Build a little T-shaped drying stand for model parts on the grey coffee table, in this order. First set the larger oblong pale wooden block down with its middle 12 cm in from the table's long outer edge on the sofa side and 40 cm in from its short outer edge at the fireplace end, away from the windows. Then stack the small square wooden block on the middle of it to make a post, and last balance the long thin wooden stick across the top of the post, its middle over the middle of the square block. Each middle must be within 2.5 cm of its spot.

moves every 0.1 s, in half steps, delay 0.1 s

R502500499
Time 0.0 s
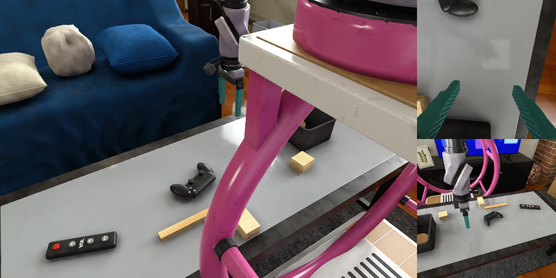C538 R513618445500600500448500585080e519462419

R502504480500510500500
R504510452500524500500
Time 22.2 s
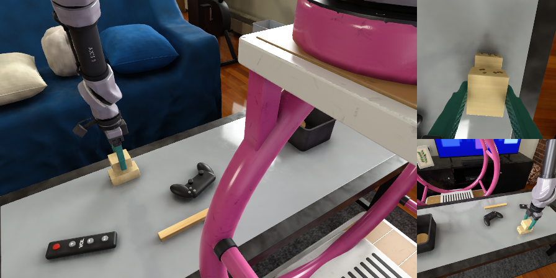C538 R427647408500600500447500585049e452498370

R500520500
R500510500
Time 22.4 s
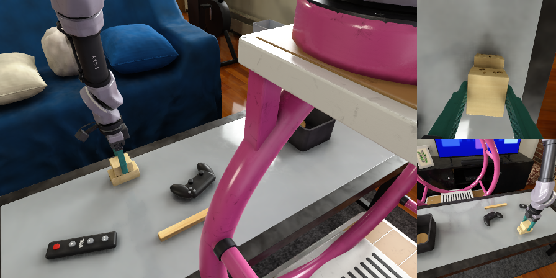C538 R427649408500600500447500585049e453501370

hold
hold
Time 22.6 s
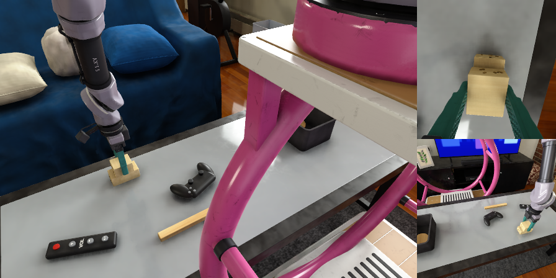C538 R427649408500600500447500585049e453501370

hold
R502502499500500500530
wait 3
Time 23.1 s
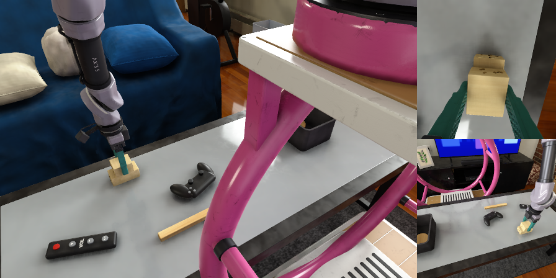C538 R427649408500600500447500585061e453501370

R500500500
hold
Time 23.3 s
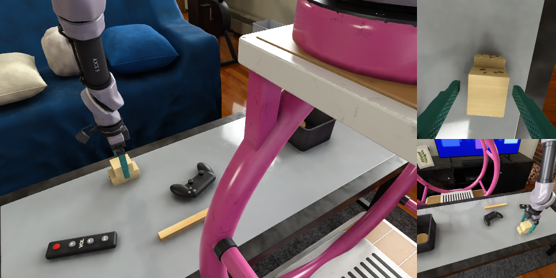C538 R427650408500600500447500585079e453501370

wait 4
R499500498
hold
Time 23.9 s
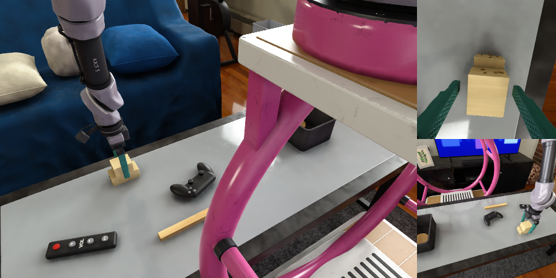C538 R427650408500600500447500585079e453501370

hold
hold
R500470500500500500475
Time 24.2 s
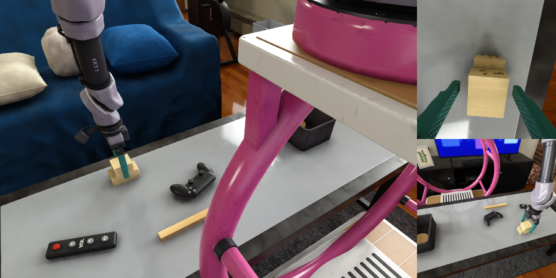C538 R427650407500600500447500585079e453501369

R504440499
R521428486
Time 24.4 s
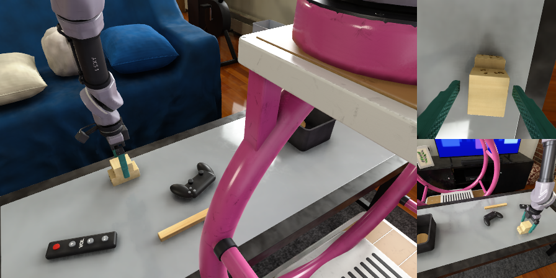C538 R427645408500600500447500585079e452494370

R544436470
R562460453
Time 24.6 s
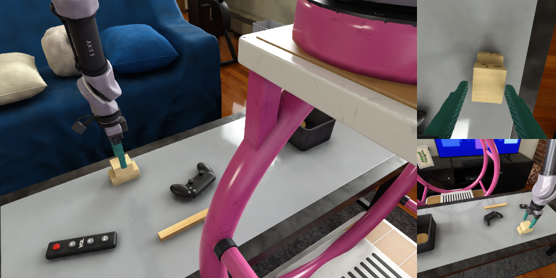C538 R429640406500600500447500585054e451489372

R576486444
R583500439
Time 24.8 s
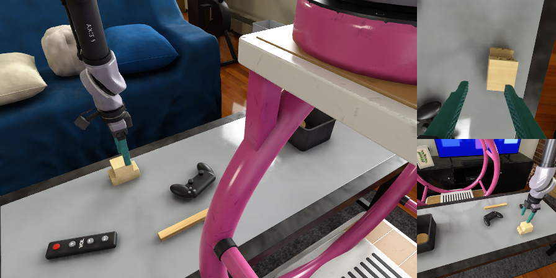C538 R435634402500600501447499585054e452480375

R584500439
R584502439
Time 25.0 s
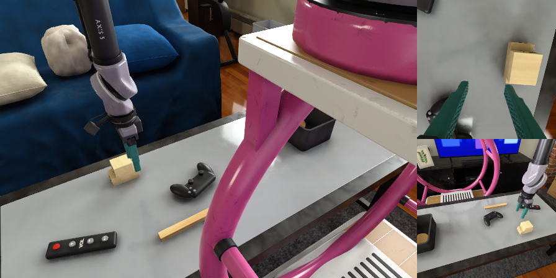C538 R444634395500600500447500585054e455477380

R583502439
R583502439
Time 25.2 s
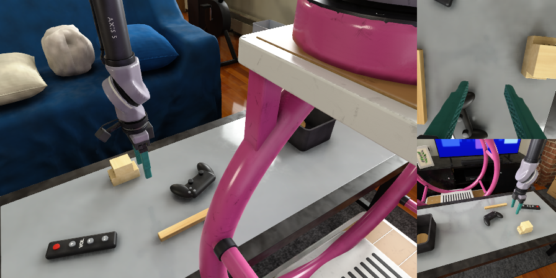C538 R455634387500600500447500585054e462475388

R583502439e555504553
R583506439e558514552
